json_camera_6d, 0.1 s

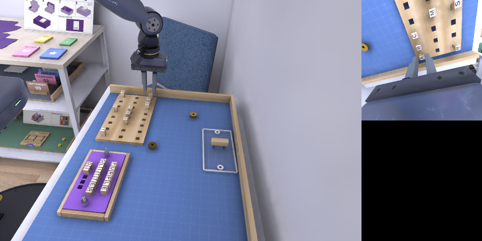R -107 -113 885, -6 81 59, -100 -9 3, 21. Base. Camera 518, 5 -80 -60
{"arm": {"position": [-0.107, -0.113, 0.885], "rotation": [-0.077, 0.585, -0.807, -0.995, -0.094, 0.026], "gripper": 0.021}, "base": [0.000, 0.000, 0.000]}

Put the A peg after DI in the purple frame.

{"arm": {"position": [-0.106, -0.112, 0.892], "rotation": [-0.077, 0.589, -0.804, -0.995, -0.093, 0.027], "gripper": 0.021}, "base": [0.000, 0.000, 0.000]}
